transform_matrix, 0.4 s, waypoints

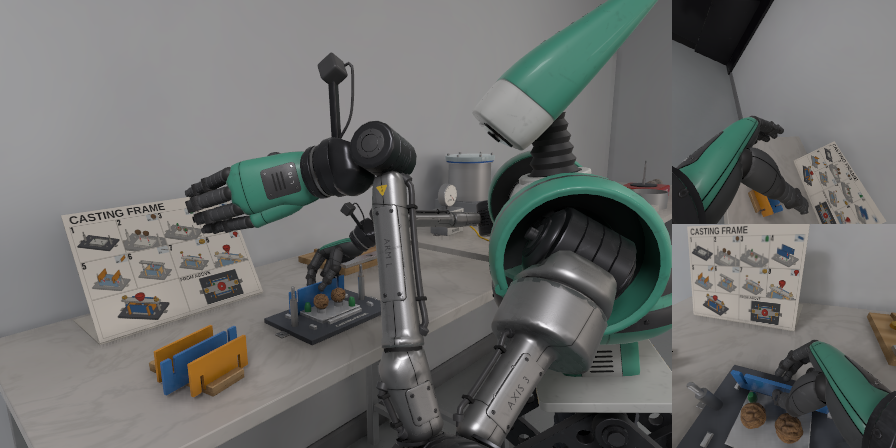R 533 -226 68, 30 52 -80, 85 -52 -2, 18, tips 15 30 124, 24 63 126, 7 64 126, -10 41 66, -21 40 59. L 465 253 373, 68 -70 -23, -69 -71 14, 96, tips 15 12 123, 21 -106 124, 4 -106 125, -13 -107 122, -28 -104 102. Base. Camera 156 823 455, 29 -93 -21, -96 -29 -4
right matrix: 0.429 0.853 0.297 0.533 0.679 -0.522 0.517 -0.226 0.596 -0.020 -0.803 0.068; gripper: 0.018; thumb: 0.015 0.030 0.124; index: 0.024 0.063 0.126; middle: 0.007 0.064 0.126; ring: -0.010 0.041 0.066; little: -0.021 0.040 0.059
left matrix: 0.259 -0.687 0.679 0.465 -0.064 -0.714 -0.698 0.253 0.964 0.137 -0.228 0.373; gripper: 0.096; thumb: 0.015 0.012 0.123; index: 0.021 -0.106 0.124; middle: 0.004 -0.106 0.125; ring: -0.013 -0.107 0.122; little: -0.028 -0.104 0.102
base: 0.000 0.000 0.000

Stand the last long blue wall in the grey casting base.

right matrix: 0.429 0.855 0.291 0.535 0.685 -0.518 0.512 -0.219 0.589 -0.020 -0.808 0.109; gripper: 0.021; thumb: 0.015 0.028 0.124; index: 0.024 0.065 0.126; middle: 0.007 0.065 0.126; ring: -0.010 0.040 0.066; little: -0.021 0.039 0.059
left matrix: 0.258 -0.687 0.679 0.465 -0.064 -0.714 -0.698 0.253 0.964 0.136 -0.228 0.373
